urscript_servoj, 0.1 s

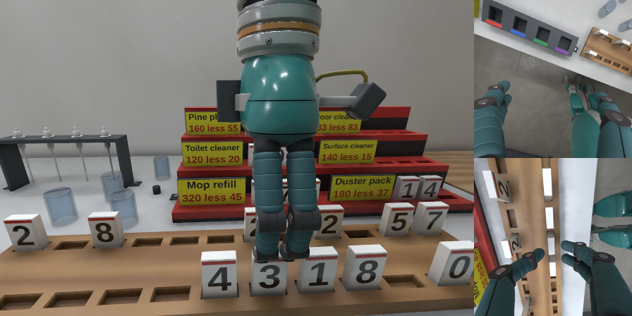R joints 106 61 -92 127 -82 72 103, 341 -123 90, -5 1 -100, -95 30 5, 25, tips 0 -22 145, 12 20 147, -12 21 146. L joints 135 96 -100 116 -61 96 -45, 361 320 295, 0 0 -100, 0 -100 0, 126, tips 0 75 145, 12 -74 147, -12 -74 147. Torso joints 471. Base. Head -21 18. Camera 195 -33 215, 89 -34 -31, -36 -93 0
servoj([1.8522, 1.0627, -1.6058, 2.2125, -1.4275, 1.2539, 1.7929]) # right
rq_move(205) # right
set_thumb([0.000, -0.022, 0.145]) # right
set_index([0.012, 0.020, 0.147]) # right
set_middle([-0.012, 0.021, 0.146]) # right
servoj([2.3571, 1.6679, -1.7421, 2.0159, -1.0655, 1.6837, -0.7809]) # left
rq_move(0) # left
set_thumb([0.000, 0.075, 0.145]) # left
set_index([0.012, -0.074, 0.147]) # left
set_middle([-0.012, -0.074, 0.147]) # left
set_torso([0.471])
set_base([0.000, 0.000, 0.0000])
set_head([-0.3670, 0.3137])

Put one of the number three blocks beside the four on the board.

servoj([1.8276, 1.0527, -1.6178, 2.2114, -1.4622, 1.2357, 1.8012]) # right
rq_move(204) # right
set_thumb([0.000, -0.022, 0.146]) # right
servoj([2.3575, 1.6690, -1.7418, 2.0162, -1.0653, 1.6836, -0.7814]) # left
